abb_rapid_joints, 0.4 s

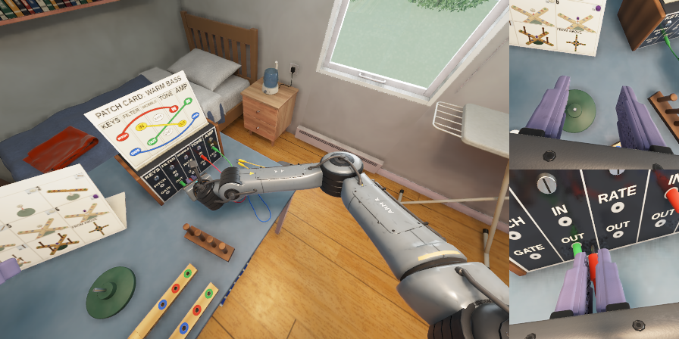R joints 72 24 -91 89 -25 -50 -74, 671 -4 100, 81 21 -55, 25 -97 0, 11. L joints 137 77 -103 133 -81 0 -39, 459 328 355, 64 -8 -77, -12 -99 1, 50. Torso joints 684. Base. Camera 224 -36 688, 51 -29 -81, -49 -87 0
T_ROB_R: MoveAbsJ [72.4,23.8,-91.4,89.0,-24.7,-49.8,-74.3], vmax, fine, tool0;
T_ROB_R: g_MoveTo 10.8;
T_ROB_L: MoveAbsJ [137.2,76.6,-103.2,133.0,-80.7,-0.2,-39.0], vmax, fine, tool0;
T_ROB_L: g_MoveTo 50.2;
Set_torso [684.1];
Set_base [0.0,0.0,0.0];

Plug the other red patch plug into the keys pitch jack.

T_ROB_R: MoveAbsJ [73.0,17.0,-89.7,87.3,-27.9,-49.8,-74.3], vmax, fine, tool0;
T_ROB_R: g_MoveTo 0.0;
T_ROB_L: MoveAbsJ [137.2,76.5,-103.2,133.0,-80.7,-0.2,-38.9], vmax, fine, tool0;
Set_base [0.1,0.0,0.0];
